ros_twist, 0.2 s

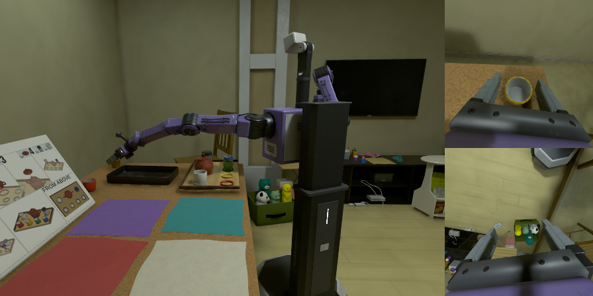R 474 -491 259, 0 0 -100, 0 100 0, 94. L 518 878 45, 44 68 -59, 84 -55 0, 73. Base. Camera -950 782 410, 91 -34 -22, -35 -94 -1

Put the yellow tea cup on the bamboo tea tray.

right_twist: {linear: {x: 0.000, y: 0.000, z: 0.000}, angular: {x: 0.00, y: 0.00, z: 0.00}}
right_gripper: {position: 0.094}
left_twist: {linear: {x: 0.000, y: 0.000, z: 0.000}, angular: {x: -0.01, y: 0.04, z: 0.00}}
left_gripper: {position: 0.068}
cmd_vel: {linear: {x: 0.000, y: 0.000}, angular: {z: 0.00}}
